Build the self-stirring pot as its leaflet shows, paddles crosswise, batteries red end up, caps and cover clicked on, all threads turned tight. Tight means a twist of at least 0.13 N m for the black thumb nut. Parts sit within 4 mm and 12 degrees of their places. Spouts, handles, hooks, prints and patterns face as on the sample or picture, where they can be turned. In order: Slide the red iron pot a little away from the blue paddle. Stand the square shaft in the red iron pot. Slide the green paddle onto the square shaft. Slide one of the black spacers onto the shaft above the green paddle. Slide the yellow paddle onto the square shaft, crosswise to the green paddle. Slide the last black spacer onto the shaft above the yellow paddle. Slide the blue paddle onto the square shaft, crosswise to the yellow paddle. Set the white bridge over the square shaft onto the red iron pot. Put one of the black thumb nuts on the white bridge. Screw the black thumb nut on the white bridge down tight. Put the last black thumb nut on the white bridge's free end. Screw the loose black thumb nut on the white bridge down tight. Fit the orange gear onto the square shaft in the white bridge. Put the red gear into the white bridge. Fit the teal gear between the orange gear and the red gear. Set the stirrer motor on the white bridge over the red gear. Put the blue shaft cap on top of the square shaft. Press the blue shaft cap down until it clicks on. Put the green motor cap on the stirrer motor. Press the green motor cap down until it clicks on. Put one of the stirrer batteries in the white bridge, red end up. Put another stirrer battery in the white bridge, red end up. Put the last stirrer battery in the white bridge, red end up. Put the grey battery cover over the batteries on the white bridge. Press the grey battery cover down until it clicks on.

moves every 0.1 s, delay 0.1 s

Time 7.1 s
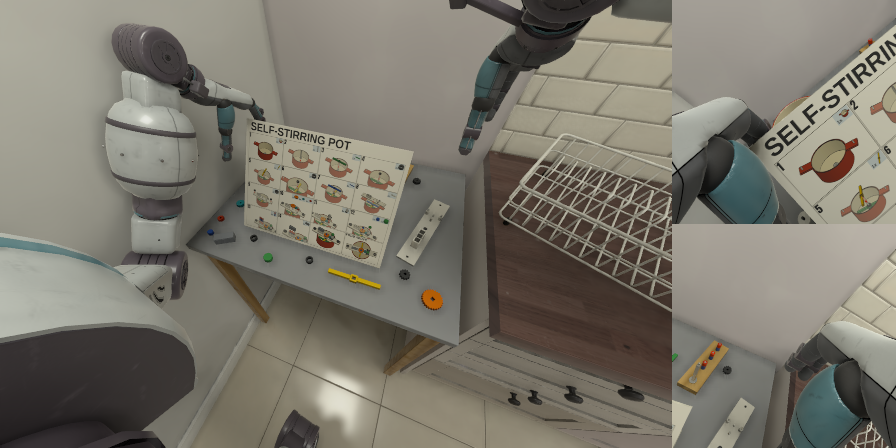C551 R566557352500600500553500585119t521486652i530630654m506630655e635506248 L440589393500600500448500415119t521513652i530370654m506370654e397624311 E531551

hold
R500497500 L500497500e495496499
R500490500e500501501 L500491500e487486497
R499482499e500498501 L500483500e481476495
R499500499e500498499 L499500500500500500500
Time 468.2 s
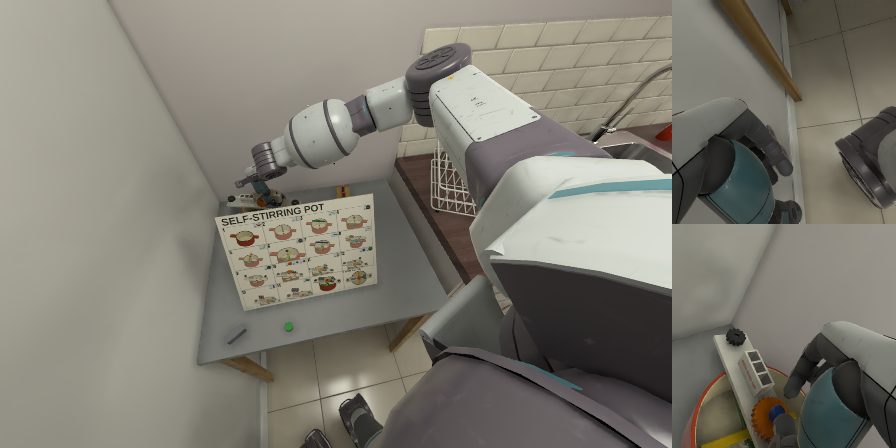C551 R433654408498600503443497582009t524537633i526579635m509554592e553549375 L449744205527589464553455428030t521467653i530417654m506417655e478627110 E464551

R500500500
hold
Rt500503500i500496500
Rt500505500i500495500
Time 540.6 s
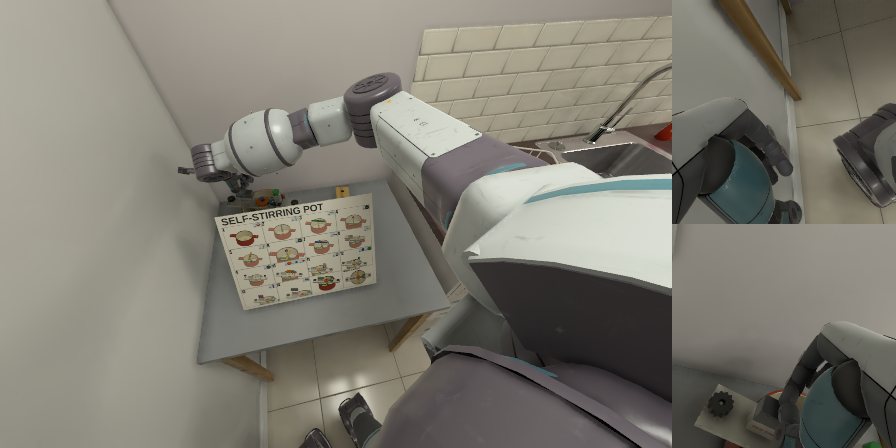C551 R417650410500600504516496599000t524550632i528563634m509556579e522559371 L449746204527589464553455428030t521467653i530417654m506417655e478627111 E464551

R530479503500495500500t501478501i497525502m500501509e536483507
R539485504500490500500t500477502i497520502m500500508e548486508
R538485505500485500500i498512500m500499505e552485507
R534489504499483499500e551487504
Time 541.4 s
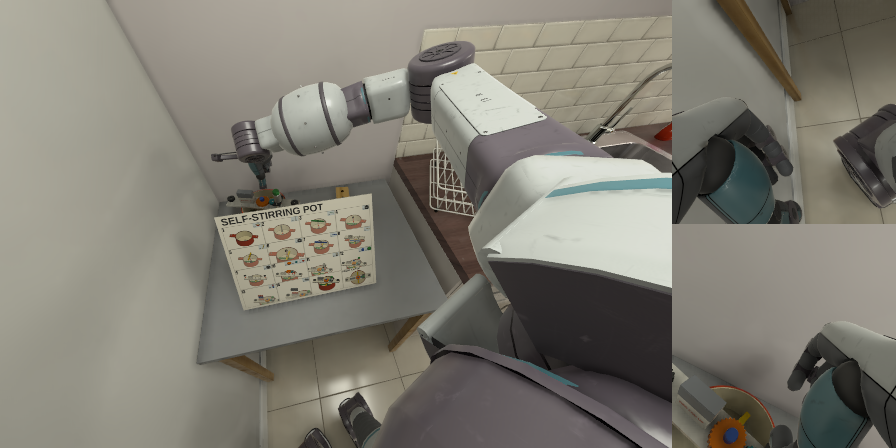C551 R440637413499600505484495599027t524525634i525591635m509554592e555547375 L449746204527589464553455428030t521467653i530417654m506417655e478627111 E464551

R526492503499483500500e541493495
R526492504500482500500e541493493
R527490504500482500500e541492491
R529490504499483500500e541491490
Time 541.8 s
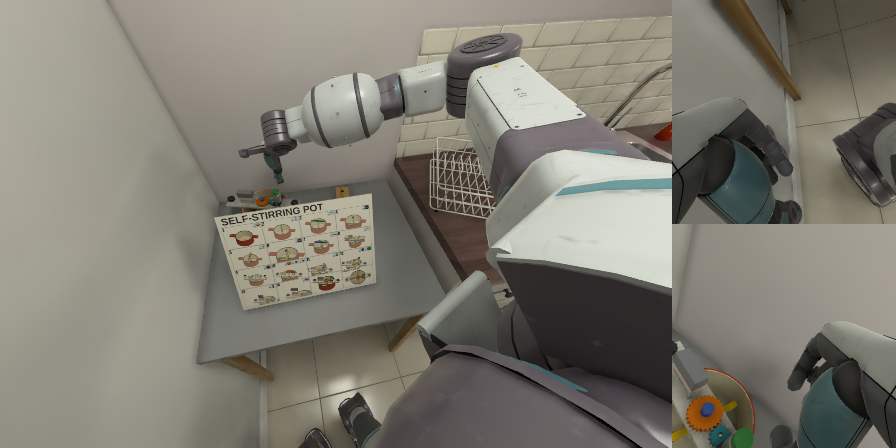C551 R450633414499600505460495591027t524525634i525591635m509554592e572544373 L449746204527589464553455428030t521467653i530417654m506417655e478627111 E464551

R531490504499483500500e541493489
R534489505499485501500e541493487
R534489504499488501500
R526497503
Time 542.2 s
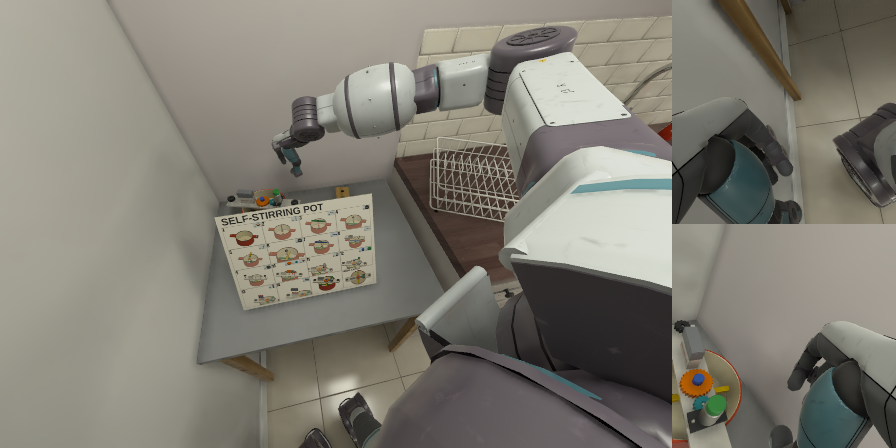C551 R463628415498600504439495579027t524525634i525591635m509554592e589540368 L449746204527589464553455428030t521467653i530417654m506417655e478627111 E464551

R515504502500498500500
R506506501
hold
hold
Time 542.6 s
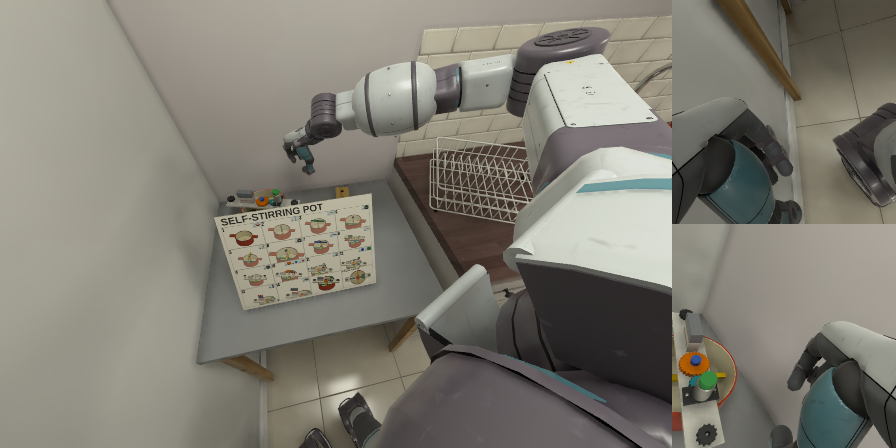C551 R471628416497600504434495575027t524525634i525591635m509554592e596540365 L449746204527589464553455428030t521467653i530417654m506417655e478627111 E464551

hold
hold
hold
R500501500
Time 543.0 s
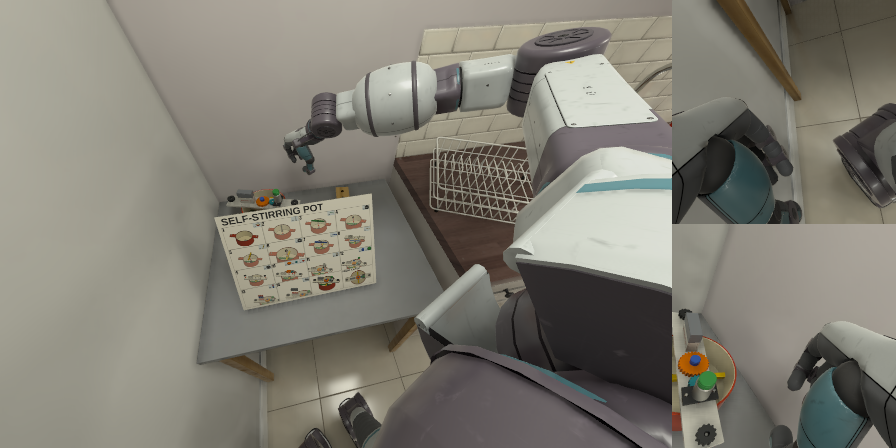C551 R471628416497600504435495575027t524525634i525591635m509554592e596540365 L449746204527589464553455428030t521467653i530417654m506417655e478627111 E464551

hold
hold
hold
hold
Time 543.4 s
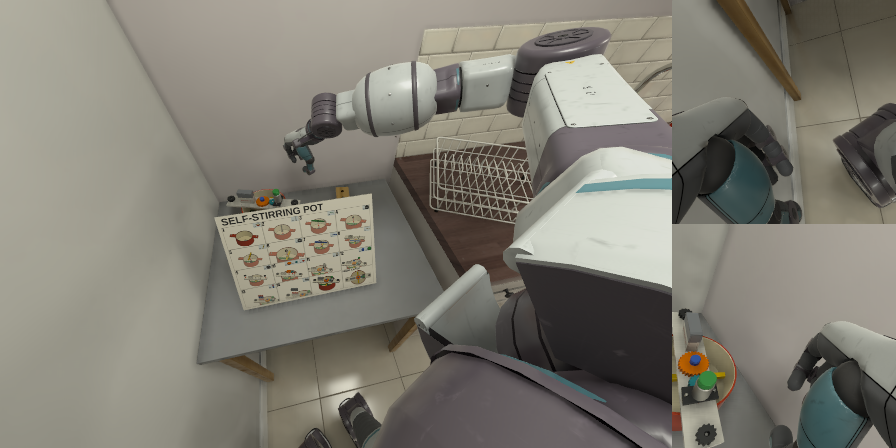C551 R471628416497600504435495575027t524525634i525591635m509554592e596540365 L449746204527589464553455428030t521467653i530417654m506417655e478627111 E464551

hold
hold
hold
hold
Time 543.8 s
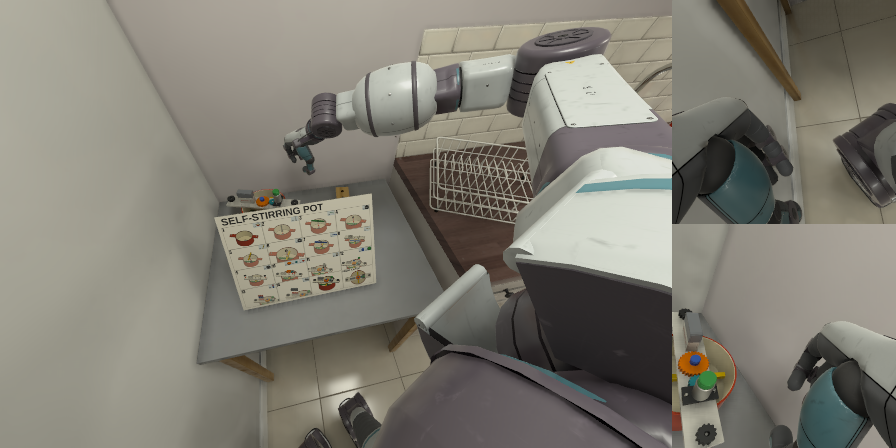C551 R471628416497600504435495575027t524525634i525591635m509554592e596540365 L449746204527589464553455428030t521467653i530417654m506417655e478627111 E464551

done
